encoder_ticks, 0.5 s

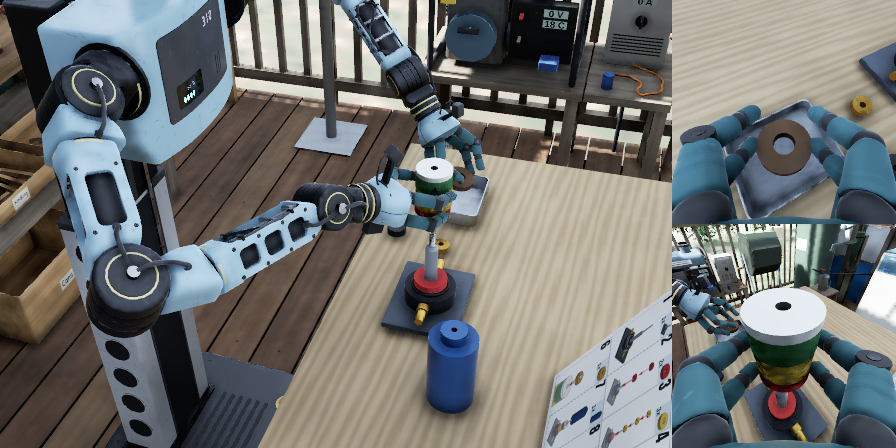R joints 50 49 -74 116 38 -20 114, 500 9 244, 52 77 -36, 83 -56 0, 51, tips 18 -33 131, 19 34 131, -19 34 131, -19 -33 131. L joints 51 78 -91 105 47 -11 116, 493 316 83, 63 -33 -71, -46 -89 0, 44, tips 19 30 131, 19 -30 131, -19 -33 131, -19 34 131. Torso joints 764. Base. Camera 739 -1009 1017, -29 73 -62, 94 34 -4
2621,2605,1203,3369,2481,1817,3348,51,18,-33,131,19,34,131,-19,34,131,-19,-33,131,2633,2941,1012,3246,2588,1922,3364,44,19,30,131,19,-30,131,-19,-33,131,-19,34,131,764,0,0,2048

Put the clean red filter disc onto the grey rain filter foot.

2533,2547,1199,3270,2415,1891,3320,36,18,-25,130,19,20,129,-19,21,129,-19,-21,129,2634,2941,1011,3245,2591,1924,3362,44,19,30,131,19,-30,131,-19,1,119,-19,-4,119,764,0,0,2048
